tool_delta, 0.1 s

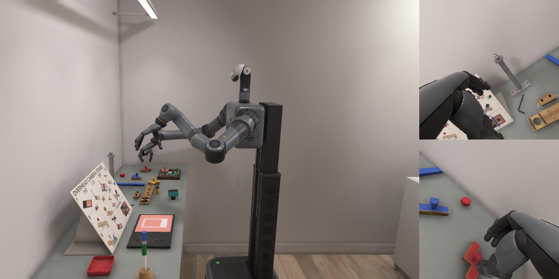R -447 625 2199, 1 100 -1, -99 1 -12, 36, tips 16 20 124, 26 73 124, 6 73 125, -13 40 66. L -307 381 1591, 0 100 0, 99 0 13, 96, tips 17 13 122, 29 -106 123, 6 -107 125, -18 -107 121. Base. Camera 716, 1 20 98, 100 -3 0

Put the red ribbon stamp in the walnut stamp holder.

R496503506499500501501t500501500i500500500m500501500r500500500 L500500500 B500500500
